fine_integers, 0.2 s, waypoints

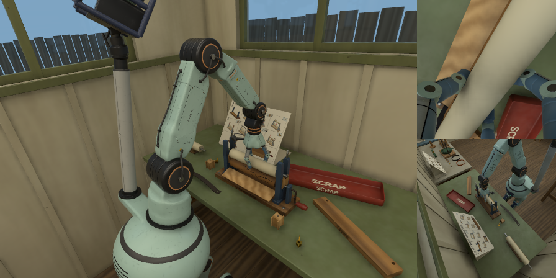R 382 -20 149, 0 -1 -100, 100 0 0, 54, tips 0 -31 151, 31 20 148, -31 20 147. Base. Camera -347 -580 740, 57 68 -45, 74 -67 -8
38202,-2024,14879,22221,22181,-97,5372,0,-3090,15121,3087,2022,14761,-3059,2042,14741,0,0,0

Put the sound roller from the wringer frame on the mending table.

38124,-2036,17856,22203,22185,-87,3910,0,-574,14265,1852,51,14156,-1763,122,14136,-13,0,0
